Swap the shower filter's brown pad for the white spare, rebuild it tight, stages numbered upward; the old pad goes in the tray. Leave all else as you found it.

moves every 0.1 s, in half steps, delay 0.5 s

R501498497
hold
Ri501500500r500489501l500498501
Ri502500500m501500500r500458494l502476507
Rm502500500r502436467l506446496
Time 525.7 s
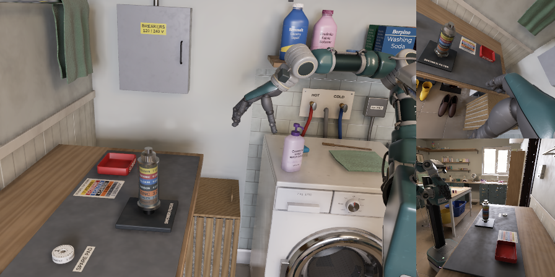C520 R541580495499600500409500542096t515488623i521606624m504606625r487607622l472604602e644537503

Rm502500500r503448447l507438468
Ri501500500r502475456l504461454
Rl502488462
hold
Rr500501495l501501494
Rr500500498l500500498 B503500500
Rr500500498 B510500499
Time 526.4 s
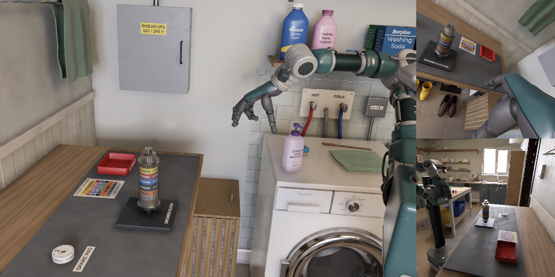C520 R541580495499600500409500542096t515488623i523606624m506606625r489543592l477551599e644537503

Rr500500498 B520500498
Rr500500498 B531500497
Rr500501499 B540500496
Rr500501499 B547500495
B551499494
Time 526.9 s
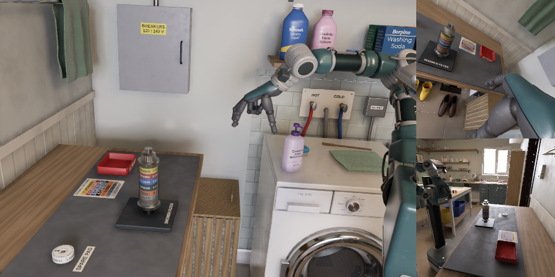C520 R541580495499600500409500542096t515488623i524605624m506606625r490540568l479539560e644537503

B555499494
B556499494
B555500495
B552500495
R504498494 B547500495
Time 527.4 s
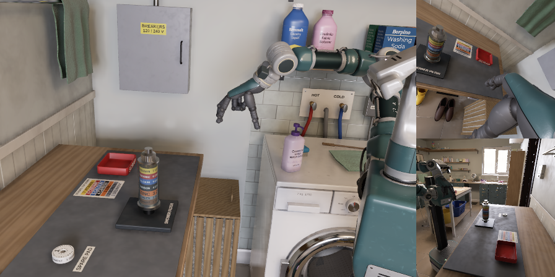C520 R527580503499600500410499543096t515488623i524605624m506606625r490540566l478539560e630537509

B541500495
B533500497
B524500498
B514500499
hold
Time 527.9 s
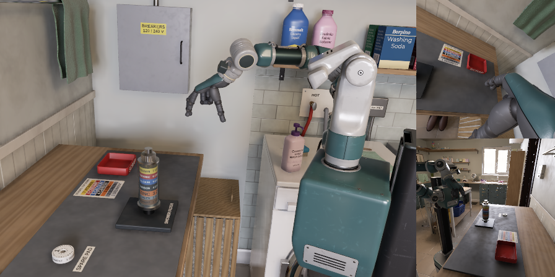C520 R503580517500600500411500545096t515488623i524605624m506606625r490540566l478539560e607537521

hold
hold
hold
hold
hold
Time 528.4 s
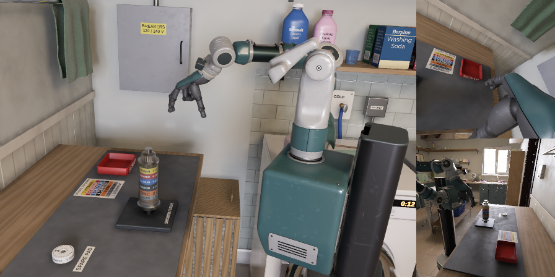C520 R490580525500600500411500546096t515488623i524605624m506606625r490540566l478539560e595537528

hold
hold
R496500484500502500500t500502500i500496501m500498500
R490502470500504500500t500507501i500490501m500493500
R478504442500508500500t500511501i500486501m500488500
